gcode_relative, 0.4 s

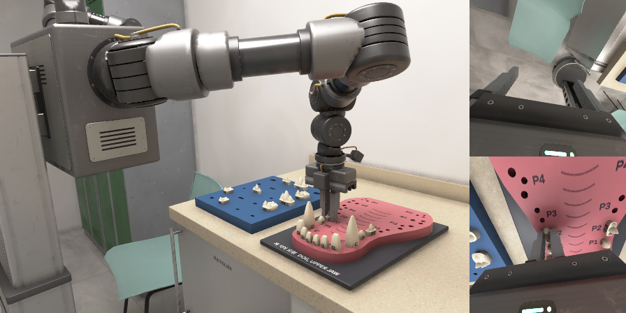R 467 -358 48, 0 0 -100, 2 -100 0, 12. L 413 457 268, 0 0 -100, 0 -100 0, 110. Base. Camera -233 -853 400, 62 75 -23, 76 -65 -5

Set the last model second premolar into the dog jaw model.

T1 G91 G1 X0.0 Y0.3 Z3.2 A0.0 B0.0 C0.0 S22.0
